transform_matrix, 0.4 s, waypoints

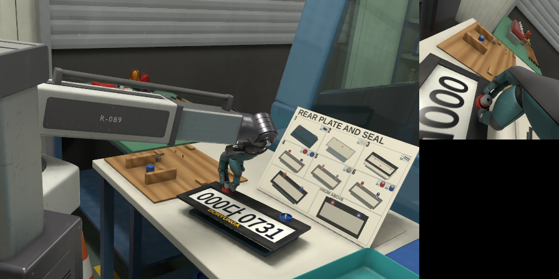R 558 -363 879, -1 -1 -100, 75 66 -1, 31, tips 15 25 122, 24 71 123, 6 70 122, -9 31 79, -19 32 70. Base. Camera -648 -539 1444, 92 19 -34, 22 -97 8
matrix: -0.664 0.748 -0.006 0.558 0.748 0.663 -0.010 -0.363 -0.004 -0.011 -1.000 0.879; gripper: 0.031; thumb: 0.015 0.025 0.122; index: 0.024 0.071 0.123; middle: 0.006 0.070 0.122; ring: -0.009 0.031 0.079; little: -0.019 0.032 0.070
base: 0.000 0.000 0.000

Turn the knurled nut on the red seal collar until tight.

matrix: -0.995 -0.100 0.005 0.560 -0.100 0.995 0.002 -0.362 -0.005 0.001 -1.000 0.879; index: 0.024 0.070 0.123; middle: 0.006 0.071 0.122; ring: -0.009 0.031 0.078; little: -0.018 0.032 0.070
